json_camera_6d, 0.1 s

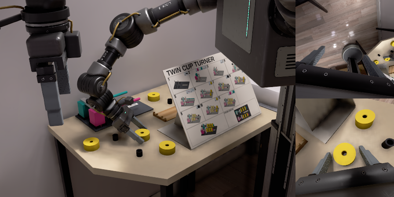R -22 137 1259, 73 65 21, -12 42 -90, 80. L -146 4 551, 4 91 42, -12 -41 90, 110. Camera 668, -4 -91 -42
{"right": {"position": [-0.022, 0.137, 1.259], "rotation": [0.672, -0.631, -0.388, -0.120, 0.424, -0.898], "gripper": 0.080}, "left": {"position": [-0.146, 0.004, 0.551], "rotation": [-0.992, 0.086, -0.093, -0.120, -0.412, 0.903], "gripper": 0.110}}

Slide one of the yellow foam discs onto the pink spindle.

{"right": {"position": [-0.022, 0.137, 1.259], "rotation": [0.672, -0.631, -0.388, -0.120, 0.424, -0.898], "gripper": 0.048}, "left": {"position": [-0.146, 0.004, 0.551], "rotation": [-0.992, 0.086, -0.093, -0.121, -0.412, 0.903], "gripper": 0.110}}
